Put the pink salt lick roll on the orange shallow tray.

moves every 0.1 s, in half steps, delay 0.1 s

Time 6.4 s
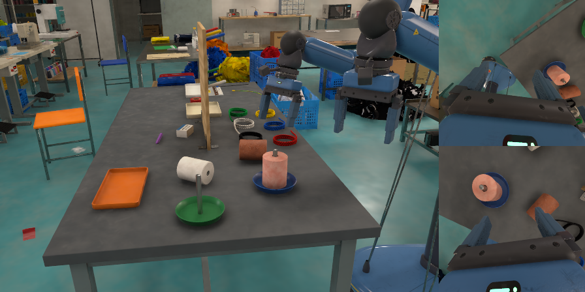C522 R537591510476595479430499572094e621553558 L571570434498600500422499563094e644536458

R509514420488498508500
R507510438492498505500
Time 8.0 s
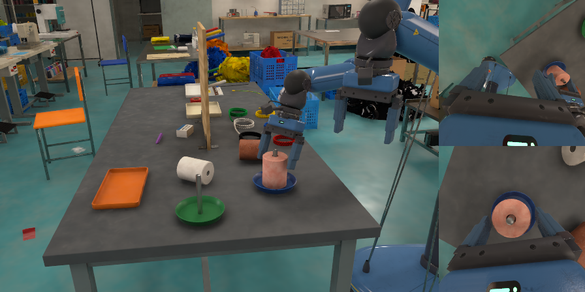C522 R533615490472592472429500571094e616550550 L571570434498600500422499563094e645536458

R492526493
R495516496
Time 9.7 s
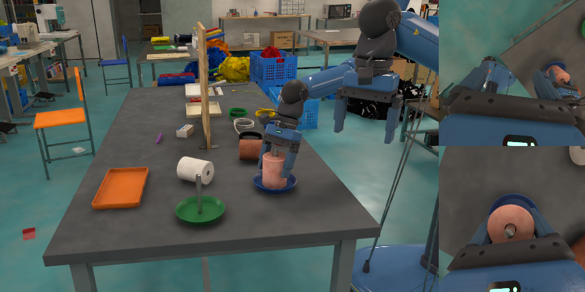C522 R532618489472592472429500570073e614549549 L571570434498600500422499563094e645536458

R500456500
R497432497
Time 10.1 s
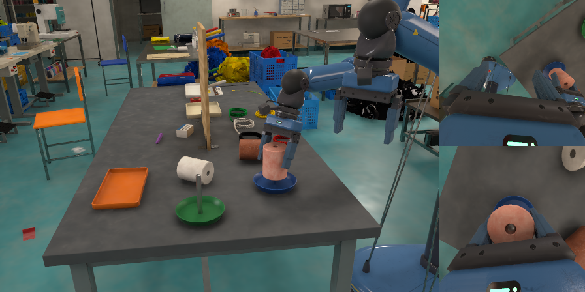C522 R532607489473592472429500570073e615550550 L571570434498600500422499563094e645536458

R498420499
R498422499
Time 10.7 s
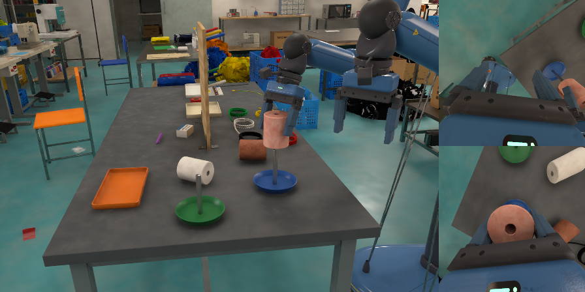C522 R532584489473592472429500570073e613549548 L571570434498600500422499563094e645536458

hold
hold
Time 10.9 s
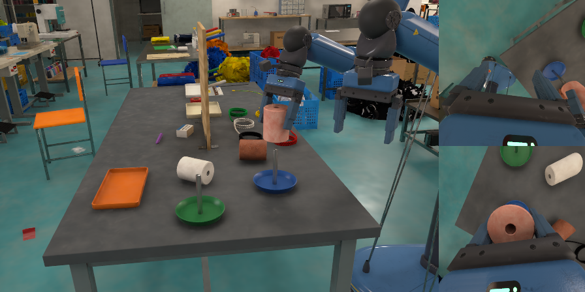C522 R532583489473592472429500570073e613548548 L571570434498600500422499563094e645536458

hold
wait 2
R502492501
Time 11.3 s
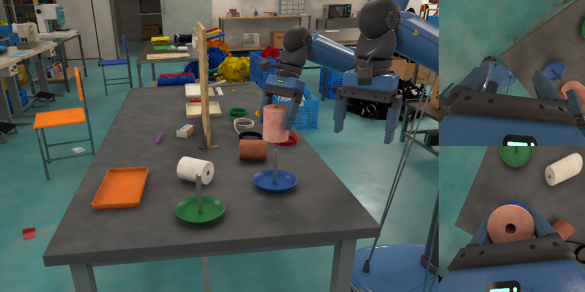C522 R532583489472592472429500570073e613548548 L571570434498600500422499563094e645536458

R504492501
hold
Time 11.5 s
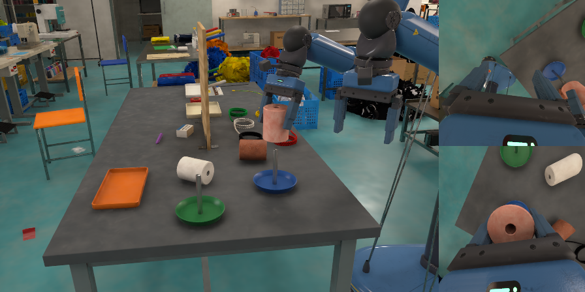C522 R532582489472592472429500570073e613548548 L571570434498600500422499563094e645536458

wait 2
B501500501
B505498504
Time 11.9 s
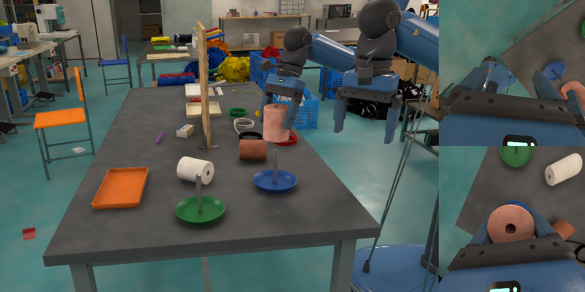C522 R532583489472592472429500570073e613548548 L571570434498600500422499563094e645536458

B511497507
B517495511
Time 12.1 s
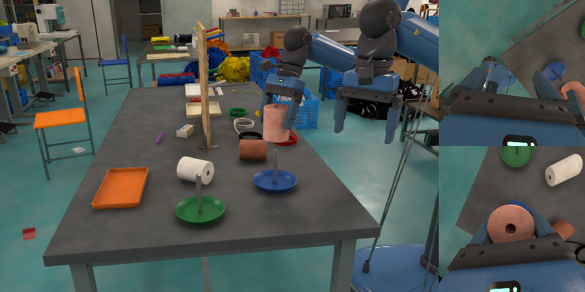C522 R531582487472592472428500570073e611548547 L571570433498600500422499562094e643536457

B521494514
B525493516
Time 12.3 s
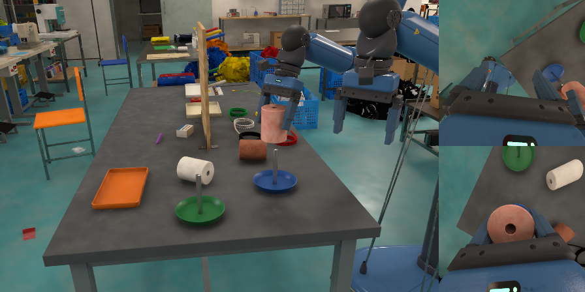C522 R528582483473592471427500568073e606548544 L569570429498600500420499561094e640536455

B528492518
B530491520
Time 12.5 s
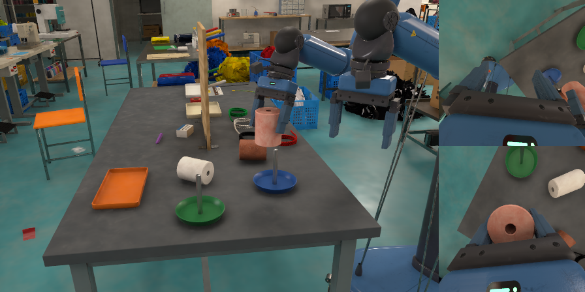C522 R523583477474592471425500566073e599548540 L565570424498600500419499559094e636536452

B530492521
B529492520
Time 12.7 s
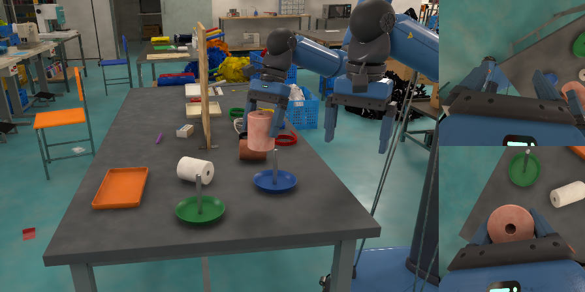C522 R518583470475592470423500564073e592548535 L562570419498600500417499556094e632536448

R502494501 B528492519
B526493518
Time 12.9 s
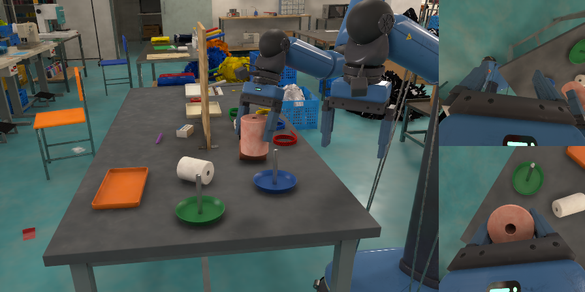C522 R514583463476592469421500561073e586548531 L559570413498600500415499553094e628536445

B523494515
B518494512
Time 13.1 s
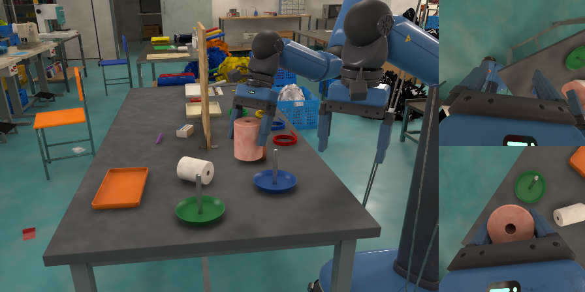C522 R510583457477592468419500559073e581548527 L556571408498600500414499551094e625536442

B513496509
B507498505
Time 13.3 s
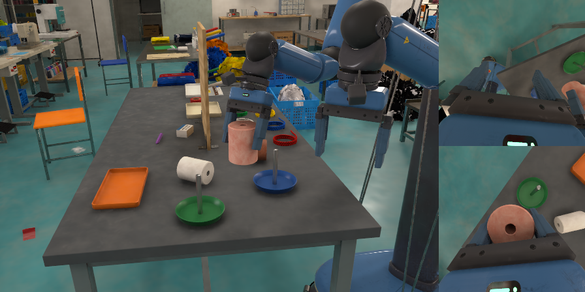C522 R507583453477592468418500558073e577548524 L554571405498600500413499550094e623536441

hold
B500500501
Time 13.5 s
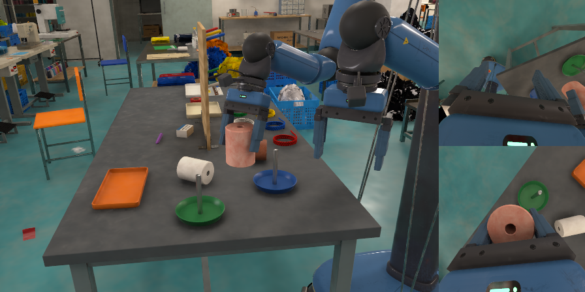C522 R506583452478592468418500557073e577548524 L554571404498600500413499549094e623536440

B501500501
B503499501
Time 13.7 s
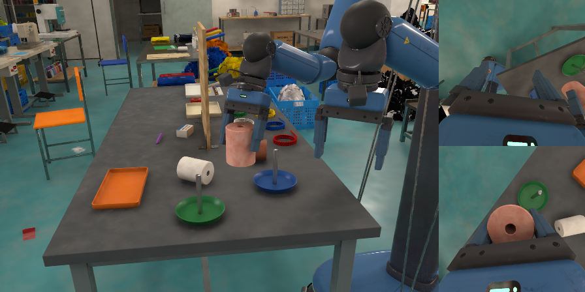C522 R507582452477592468418500557073e577548524 L555570404498600500413499549094e623536440

B504499502
B504499503
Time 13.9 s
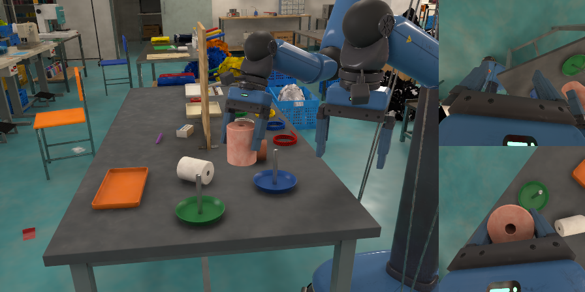C522 R507582451477592468418500557073e576548523 L554570404498600499413499549094e622536440

B505498503
B506498504
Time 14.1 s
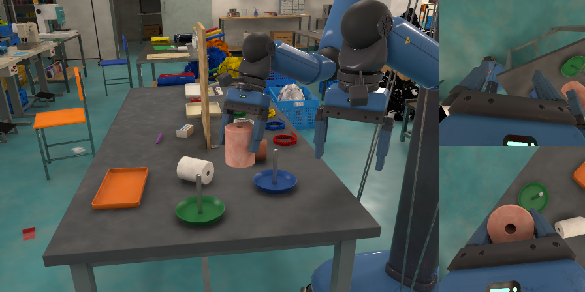C522 R505583450478592468418500557073e575548522 L553571402498600500412499548094e622536439

B506498504
B507498505
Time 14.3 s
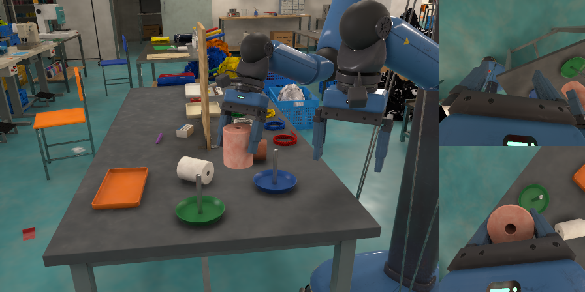C522 R505583448478592467417500556073e574548521 L553570401498600500412499548094e621536438

B508498505
B508498505
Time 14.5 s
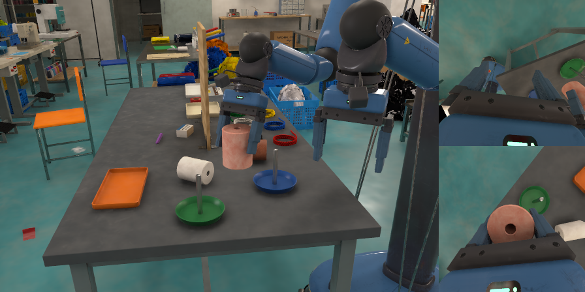C522 R504582447478592467417500556073e572548520 L553570400498600499412499547094e620536437

B508497506
B509497507
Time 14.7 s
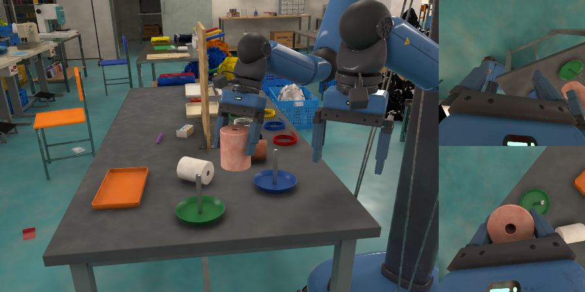C522 R503583445478592467416500555073e570548518 L552570398498600500411499546094e619536436

B510497506
B510497506
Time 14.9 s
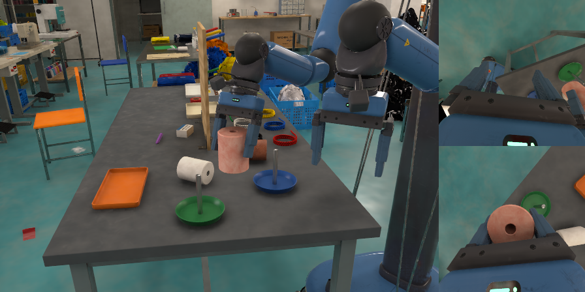C522 R501583442479592467416500554073e568548516 L551570396498600500411499545094e618536435

B510497507
B510498507
